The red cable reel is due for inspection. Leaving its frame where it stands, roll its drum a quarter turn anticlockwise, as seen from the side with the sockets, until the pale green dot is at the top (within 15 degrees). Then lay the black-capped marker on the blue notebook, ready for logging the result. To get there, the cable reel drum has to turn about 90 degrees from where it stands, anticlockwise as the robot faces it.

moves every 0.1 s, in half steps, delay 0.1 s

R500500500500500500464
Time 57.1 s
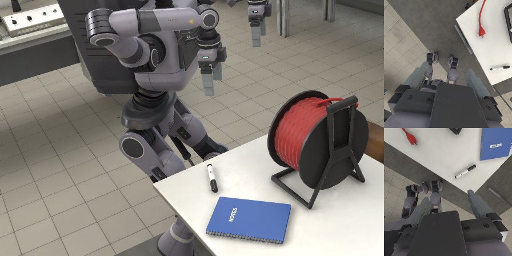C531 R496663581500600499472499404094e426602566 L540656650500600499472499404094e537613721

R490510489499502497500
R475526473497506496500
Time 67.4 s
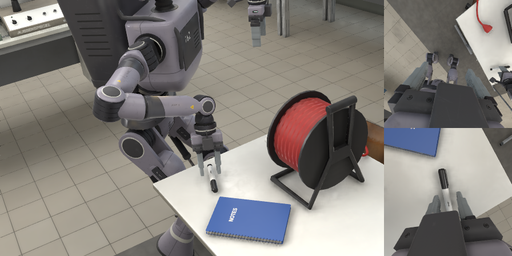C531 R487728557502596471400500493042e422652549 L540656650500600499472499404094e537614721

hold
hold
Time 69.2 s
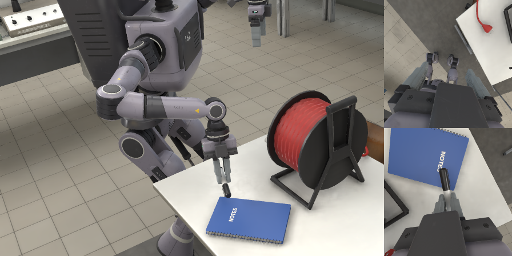C531 R499717529504596472401500487016e428649548 L540656650500600499472499404094e537614721

R536510415498494499500
R532514429498494499500
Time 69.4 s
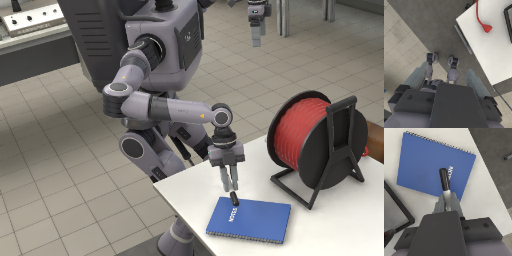C531 R503718519504596472401500485016e434648547 L540656650500600499472499404094e537614721

R524516445
R513510468498498499500
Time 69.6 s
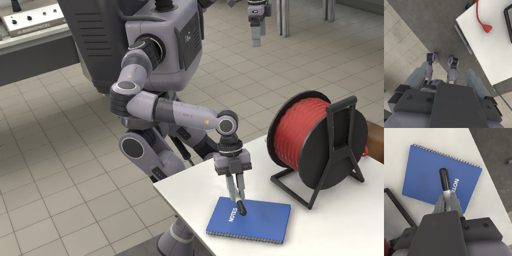C531 R507719512505596472402500483016e438648547 L541656650500600499472499404094e537614721

R504504491
hold
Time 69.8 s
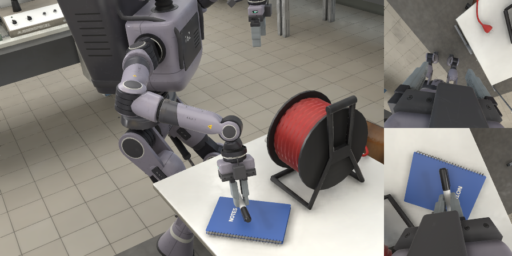C531 R508720509505596471402500482016e439648547 L541656650500600499472499404094e537614721

hold
hold
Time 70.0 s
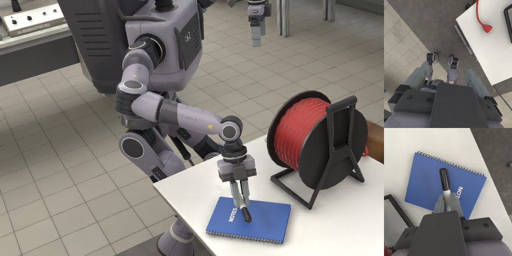C531 R508720509506596471402500482016e439648547 L541656650500600499472499404094e537614721

hold
R503514495502498501500
R508526488
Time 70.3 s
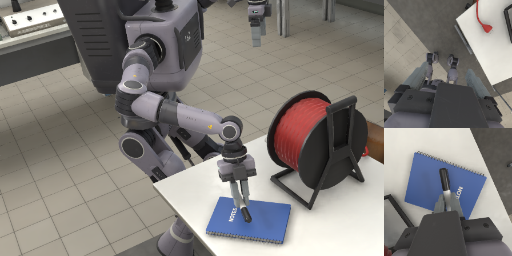C531 R508720509506596471402500482016e440649547 L540656650500600499472499404094e537614721

R507528490
R504522497
